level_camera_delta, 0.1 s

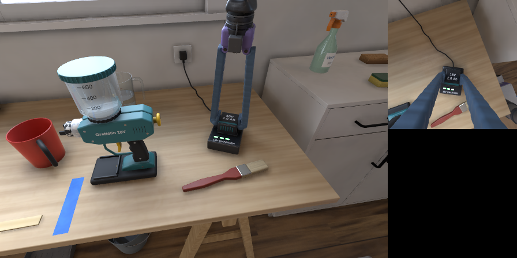R 115 420 558, 2 100 9, 95 1 -30, 65. Camera 500, -1 64 77, 100 2 0

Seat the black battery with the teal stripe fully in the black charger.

R500503499500500500490
